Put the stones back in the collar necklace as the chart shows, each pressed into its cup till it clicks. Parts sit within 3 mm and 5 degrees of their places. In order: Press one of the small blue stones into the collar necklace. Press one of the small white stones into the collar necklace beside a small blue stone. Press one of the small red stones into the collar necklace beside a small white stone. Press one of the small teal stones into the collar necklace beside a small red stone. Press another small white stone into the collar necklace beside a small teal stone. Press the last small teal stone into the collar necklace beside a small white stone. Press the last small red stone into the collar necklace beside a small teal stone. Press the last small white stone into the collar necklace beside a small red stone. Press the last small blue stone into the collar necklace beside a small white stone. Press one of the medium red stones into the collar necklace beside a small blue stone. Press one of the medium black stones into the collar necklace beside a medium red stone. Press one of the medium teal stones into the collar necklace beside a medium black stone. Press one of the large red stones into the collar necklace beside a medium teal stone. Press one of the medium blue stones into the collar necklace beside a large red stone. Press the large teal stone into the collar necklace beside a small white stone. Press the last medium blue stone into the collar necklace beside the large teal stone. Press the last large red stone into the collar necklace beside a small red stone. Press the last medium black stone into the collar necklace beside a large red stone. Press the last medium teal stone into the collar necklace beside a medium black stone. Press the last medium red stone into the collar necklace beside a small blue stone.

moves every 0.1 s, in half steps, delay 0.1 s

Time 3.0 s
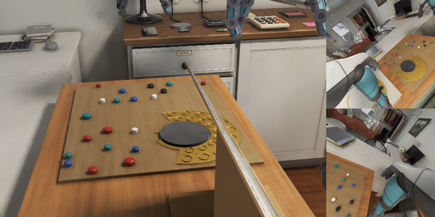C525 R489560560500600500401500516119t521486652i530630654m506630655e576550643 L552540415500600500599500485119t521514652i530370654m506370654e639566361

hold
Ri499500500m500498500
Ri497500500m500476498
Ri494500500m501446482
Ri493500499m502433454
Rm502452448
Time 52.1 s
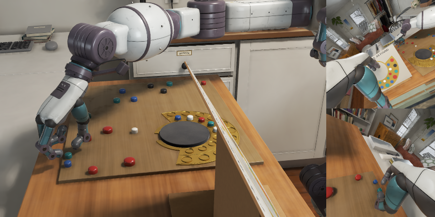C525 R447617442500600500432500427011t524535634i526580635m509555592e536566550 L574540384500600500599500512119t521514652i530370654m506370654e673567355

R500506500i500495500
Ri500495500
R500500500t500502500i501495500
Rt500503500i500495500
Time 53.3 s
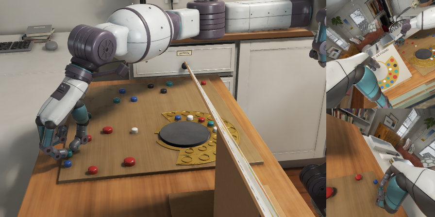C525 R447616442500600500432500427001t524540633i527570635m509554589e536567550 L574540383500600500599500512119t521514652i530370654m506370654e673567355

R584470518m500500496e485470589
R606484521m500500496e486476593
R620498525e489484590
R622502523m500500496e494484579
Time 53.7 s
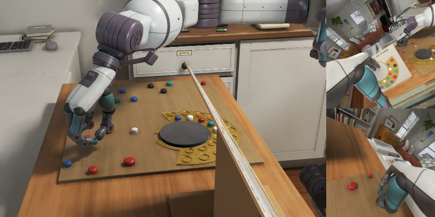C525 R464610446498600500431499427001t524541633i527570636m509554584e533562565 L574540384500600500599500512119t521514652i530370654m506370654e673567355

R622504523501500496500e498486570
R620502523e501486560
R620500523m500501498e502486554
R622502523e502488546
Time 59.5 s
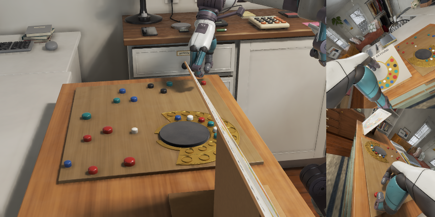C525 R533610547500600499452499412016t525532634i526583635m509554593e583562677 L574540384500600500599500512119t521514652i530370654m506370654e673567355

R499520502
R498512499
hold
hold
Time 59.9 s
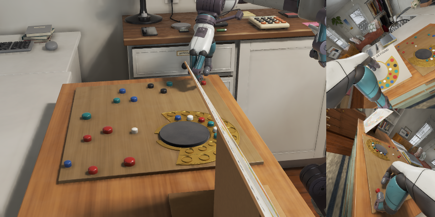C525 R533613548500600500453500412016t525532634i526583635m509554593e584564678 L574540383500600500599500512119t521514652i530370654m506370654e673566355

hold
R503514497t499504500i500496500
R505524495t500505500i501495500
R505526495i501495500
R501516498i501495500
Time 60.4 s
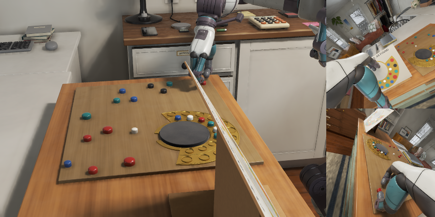C525 R534616547500600500453500412011t524535634i526580635m509554593e584565678 L574540383500600500599500512119t521514652i530370654m506370654e673566355

R500508500t500502499i500495500
Ri500495500
Rt500502500i501495500
Rt500503500i501495500
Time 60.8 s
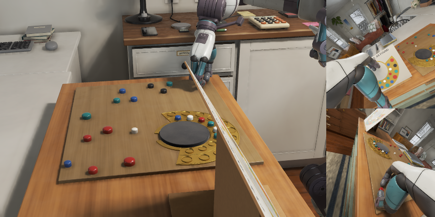C525 R534618547500600500453500412005t524538633i527574635m509554593e584565678 L574540384500600500599500512119t521514652i530370654m506370654e673566355

Rt500504500i501495500
Rt500505500i500495500
Rt500501499i500499499m500500499
R500500500t500503498i500497497m500500497
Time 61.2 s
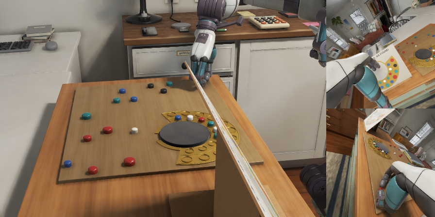C525 R534618547500600500453500412001t524540634i527570636m509554593e584565678 L574540384500600500599500512119t521514652i530370654m506370654e673566355

R500494500t501505497i501495496m500499496e499490498
R499482496500502500500m500500496
R498468475500506500500t500506498i501494498m500500496
R499464448500512500500m500500496
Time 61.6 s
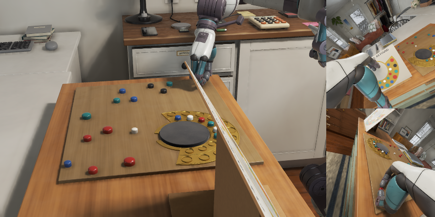C525 R534616547500600500452500412001t524540633i527570635m509554589e584564678 L574540384500600500599500512119t521514652i530370654m506370654e673567355

R497472417500518500500t500505498i501496498m500500496e423478437
R494486397500522500500t501503499i501497498m500500496e408478418
R493498384500524500500t501504499i501496498m500501497e400478402
R493500384500524500500t500504498
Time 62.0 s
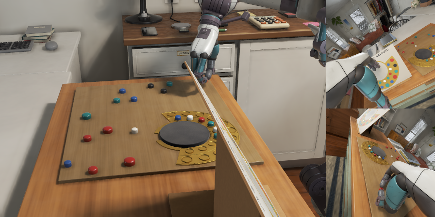C525 R533611533500600500443500418001t524540634i527570636m509554584e570560667 L574540384500600500599500512119t521514652i530370654m506370654e673566355

R495500385499524502500t500505498m500501499
R497500385499524502500i500495497m500501498e414490376
R495500383499524502500t501506498i501494497m500501497e422482372
R493500383499524502500
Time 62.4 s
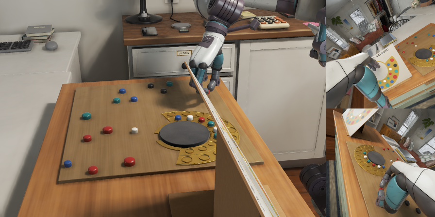C525 R532611510501600500430500429002t524540634i527570636m509555582e552557644 L574540384500600500599500512119t521514652i530370654m506370654e673566355

R493502384499524502500m500500498
R495502385499524502500e447490360
R495502385499524502500e456488358
R495500385499524502500e466486361
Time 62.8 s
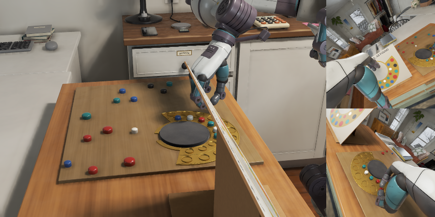C525 R531611486501600500419500442002t524540634i527570636m509556579e539555617 L574540384500600500599500512119t521514652i530370654m506370654e673566355

R495500385499524502500e475488359
R494500387499522502500e484488364
R495504400499520502500
R494502420499516502500
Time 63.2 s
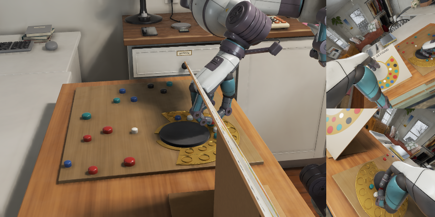C525 R530611463501600500410500456002t524540634i527570636m509556579e534552590 L574540384500600500599500512119t521514652i530370654m506370654e673566355

R498512454499510502500
R499518481
R499518498
R499512502
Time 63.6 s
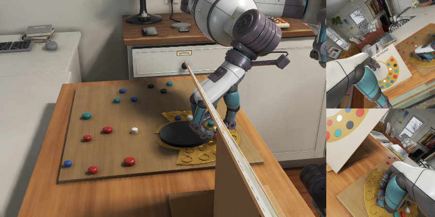C525 R529613452500600500407500463002t524540634i527570636m509556579e533554576 L574540383500600500599500512119t521514652i530370654m506370654e673566355

hold
hold
hold
hold
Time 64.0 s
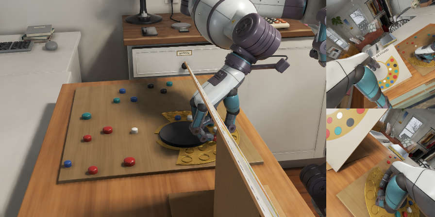C525 R529614452500600500407500463002t524540634i527570636m509556579e533555576 L574540383500600500599500512119t521514652i530370654m506370654e673566355

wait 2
R495502497t501510496i502491495m500500501
R491504494t501515493i502486492
R493506494t502516492i503485491
R499508498t501512494i502488493m500500499
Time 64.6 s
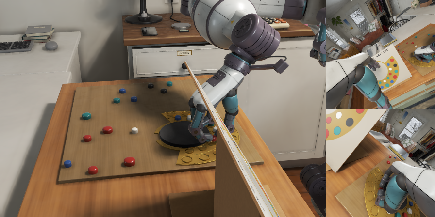C525 R528614451500600500407500463002t524541634i527570636m509556579e533555576 L574540384500600500599500512119t521514652i530370654m506370654e673566355

R500508500t501508496i502492495
R502510501
R500516500e499504496
R500524500i501493496e499508496
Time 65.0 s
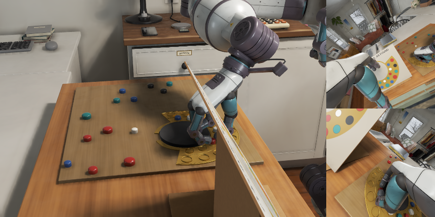C525 R528616451500600500407499463002t524540634i528570636m509556579e533556576 L574540384500600500599500512119t521514652i530370654m506370654e673566355

R500526500t501509496i501491495e499510496
R500526500t501511496i501490495e500506500
R500514500t501513496i502488495e500502500
R500502500t502514495i503487494
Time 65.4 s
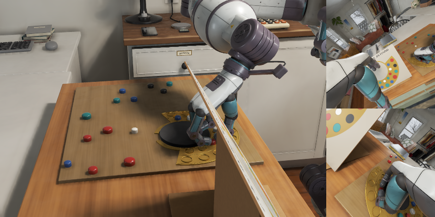C525 R528617451499600499407499463002t524540632i527570635m509556579e533556576 L575540384499600500599501512119t521514652i530370654m506370654e673567355

R500500500t502516494i503485492
Rt502516493i503484491
Ri501485491
R501502498
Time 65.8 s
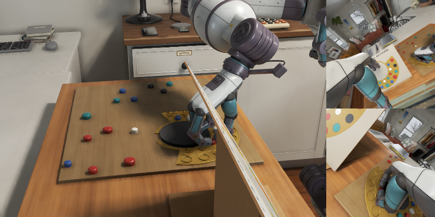C525 R528617451500600500407499463002t524541633i528570636m509556579e533556576 L574540384500600500599500512119t521514652i530370654m506370654e673567355

hold
R501500496t501508496i498492495
Rt499500500i496500500
R501490498t500499500i497501500
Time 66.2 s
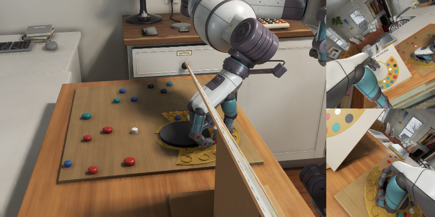C525 R528617452500600500407499463001t524541633i532569636m509556579e533555576 L574540384500600500599500512119t521514652i530370654m506370654e673567355

R500478500t501499500i499502500
R488466505500502500500t501498500
R465464516500506500500t501497500i499506500m500499505
R435470528500508500500t501494500i498509500m500498508e501486527
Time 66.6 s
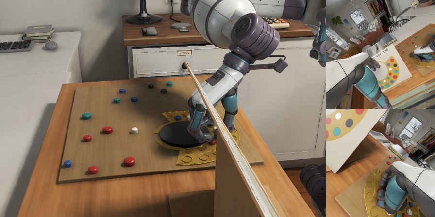C525 R528613451500600500407499463003t524539633i529571636m509556579e533554576 L574540383500600500599500512119t521514652i530370654m506370654e673566355

R409482538500510500500t500492501i497511500m500498509e501492535
R396492543500510500500i498508499m500500508e502496542
R391496546500512500500t500498500m499501506e501502535
R393500547500512500500t500501499e501506535
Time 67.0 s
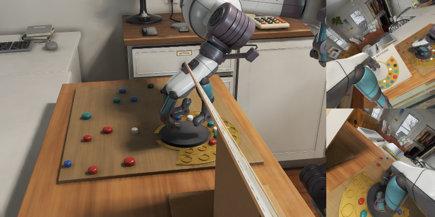C525 R512609458500600500405500469015t524532634i526582636m509553588e533552583 L574540383500600500599500512119t521514652i530370654m506370654e673566355

R395502547500512500500t500502499m500500502e501508529
R402500543499510502500m500500501e501508527
R418508537499510502500e500512516
R442512524e499512510
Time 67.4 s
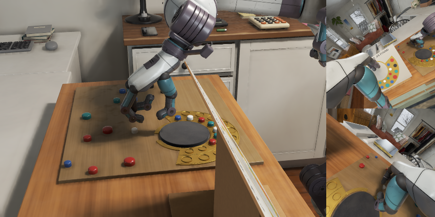C525 R491609467501600500403501477015t524533633i526583635m509554592e533553588 L574540384500600500599500512119t521514652i530370654m506370654e673567355

R470520511e499512504
R491522502e499508502
R500516500e499508502
R502506501e499506502
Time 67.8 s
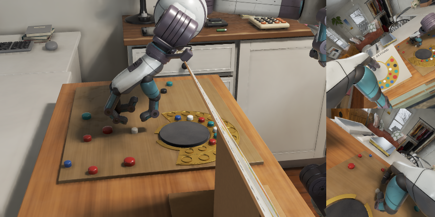C525 R483612471500600500402500480015t524533633i526583635m508554592e533556590 L574540384500600500599500512119t521514652i530370654m506370654e673567355

Re500500500
R501500498
hold
hold
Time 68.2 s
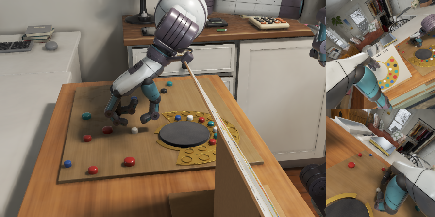C525 R483613471500600500402500479015t524533633i526583635m508554592e533556590 L574540384500600500599500512119t521514652i530370654m506370654e673566355

R497512497t500501500i500499500
R493524494t500504500i500495500
R493526494
R497518497t500504500i500495500
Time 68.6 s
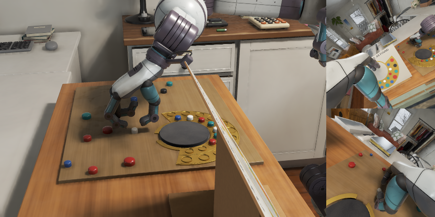C525 R482615470500600500402500479013t524534633i526582635m508554592e533557589 L574540384500600500599500512119t521514652i530370654m506370654e673566355

Ri501495500
Ri501495500
Rt500502500i501495500
Rt500502500i500495500
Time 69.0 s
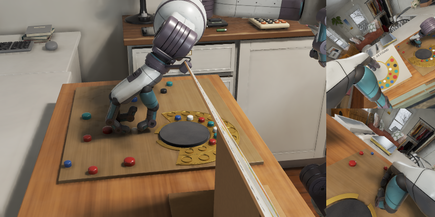C525 R482617470500600500402500479006t524538633i527575635m508554592e533559589 L574540384500600500599500512119t521514652i530370654m506370654e673566355

Rt500503500i500495500
Rt500504500i500495500
Rt500504500i501495500
Rt500501499i500499499
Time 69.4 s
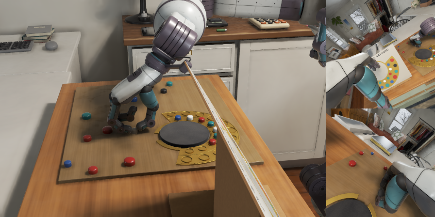C525 R482617470500600500402500479002t524540634i527570636m508554592e533559589 L574540383500600500599500512119t521514652i530370654m506370654e673566355

R500492500t501503498i501497498m500500498
R502482499500502500500t501505497i501496497m500499496
R520468489500504500500
R543466476500506500500t500506497i501494497m500500496
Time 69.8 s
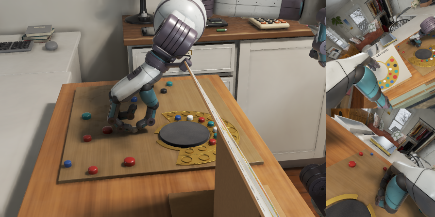C525 R482616470500600500402500480001t525540634i527570636m508554591e533558589 L574540384500600500599500512119t521514652i530370654m506370654e673567355

R570476460500508500500t500506498m500500496e500474461
R587488450500510500500m500500496e500478452
R595496444502512501500m500500496e501484442
R595500446502512499500e501494434
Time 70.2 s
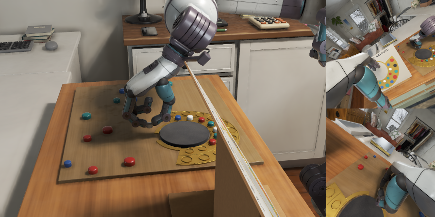C525 R494611463499600499401499485001t524540634i527570636m508554585e533554583 L574540384500600500599500512119t521514652i530370654m506370654e673566355

R595502446502512499500m501500496e503492433
R594502448501510498500e505492433
R582500453500510500500m500501497
R565504463500508500500
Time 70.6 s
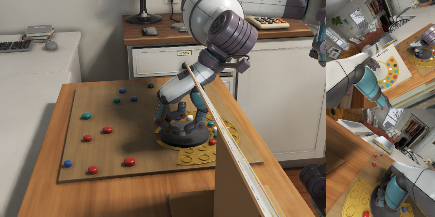C525 R513611452499600499400499493001t524540634i527570636m509554581e534552570 L574540383500600500599500512119t521514652i530370654m506370654e673566355

R539512477
R515518489m500501499
R502518499
R500512500501500498500
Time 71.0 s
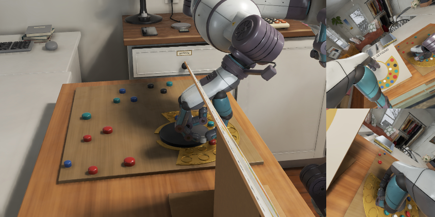C525 R522612447499600499400499497002t524540634i527570636m509555579e534553563 L574540383500600500599500512119t521514652i530370654m506370654e673566355

R500506500
R500502500
hold
hold
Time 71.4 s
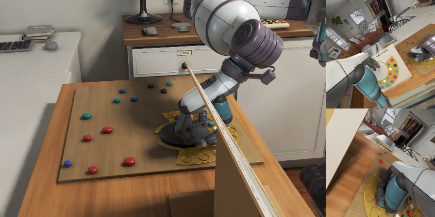C525 R523614447500600500400500497002t524540634i527570636m509556579e534554562 L574540383500600500599500512119t521514652i530370654m506370654e673566355

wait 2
R498504499t501510495i501491495m500500501
R497506497t502515493i502486493
R499510498t502517492i503485492
R501512498i503484491
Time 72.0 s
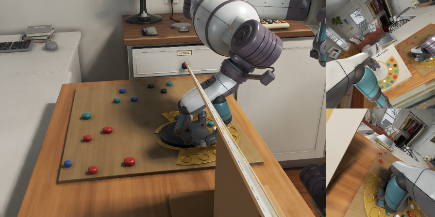C525 R522615447500600500400500497002t524540634i527570636m509556579e534555562 L574540384500600500599500512119t521514652i530370654m506370654e673566355

R500520500m500500499e500500500
R500524500e499506496
R500528500
R498528499
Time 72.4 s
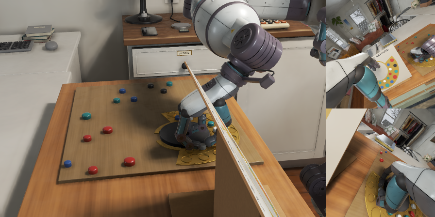C525 R522616447499600499400499497001t523541633i532569636m509556579e534555562 L575540384499600500599501512119t521514652i530370654m506370654e673566355

R498514499
R498504499
R498502499
R498502499
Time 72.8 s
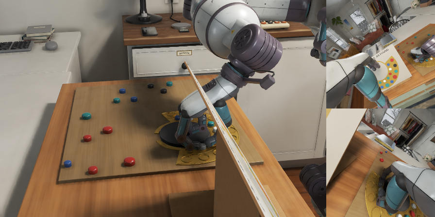C525 R522617447500600499400500497001t522541633i532569636m509556579e534556562 L575540384500600500599500512119t521514652i530370654m506370654e673567355

hold
hold
R498500499t502509496i498492495
R498496499t500499500i500499500
R498486499i500501500
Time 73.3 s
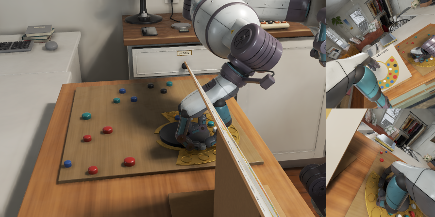C525 R522616447500600500400500497001t522541633i532569636m509556579e534555562 L574540383500600500599500512119t521514652i530370654m506370654e673567355

R496472499
R474464495500494500500t500499500i501502500e502476507
R444464492500484500500t501496500i499508500m500499506e501480511
R411474485500478500500t501493500i496510499m500500507e500488516
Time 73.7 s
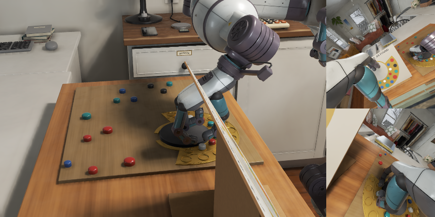C525 R519611446500600500400500494002t522540633i533570636m509556579e534553562 L574540384500600500599500512119t521514652i530370654m506370654e673567355

R393490483500474500500t502490502i496512500m500500507e497508510
R381498479499472502500t501494500i496508499m500500507e498512508
R379500479498472501500t501498500i497504500m500500506e498518501
R381498479498472501500t500502499m500499505e499520496
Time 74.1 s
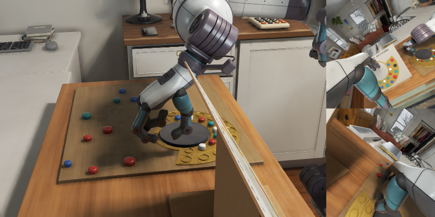C525 R498609442500600501403500476017t524531634i528583635m509555589e534553564 L574540384500600500599500512119t521514652i530370654m506370654e673567355

R381500479498472501500e500522484
R379498479497472503500i499500500m500500502e502522476
R379500481497474503500e505524466
R381500479498474501500e508526446
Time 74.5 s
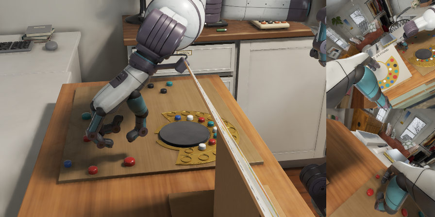C525 R474608438500600501409501458015t524533633i526583635m509554593e535556560 L574540384500600500599500512119t521514652i530370654m506370654e673566355

R381500479498474501500e515526434
R397504482497476503500e515524425
R417508485497482503500e521520429
R451516491497488503500
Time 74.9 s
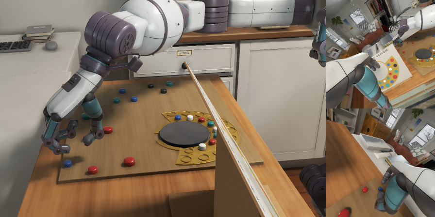C525 R452609435501600501418502443015t524533633i526583635m509555593e537561546 L574540383500600500599500512119t521514652i530370654m506370654e673566355

R479522494
R496520499
R500512500
hold
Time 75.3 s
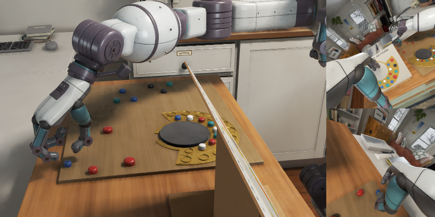C525 R448612434500600500420500440015t524533633i526583635m509555593e539564540 L574540384500600500599500512119t521514652i530370654m506370654e673566355

R500504500
hold
hold
hold
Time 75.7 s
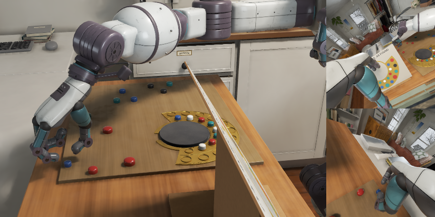C525 R448613434500600500420500440015t524533633i526583635m509555593e539564540 L574540383500600500599500512119t521514652i530370654m506370654e673567355

R498514499t500503500i500496500
R499528498t501505500i501495500
R499532498i501495500
R499520498t500503500i501495500
Ri501495500
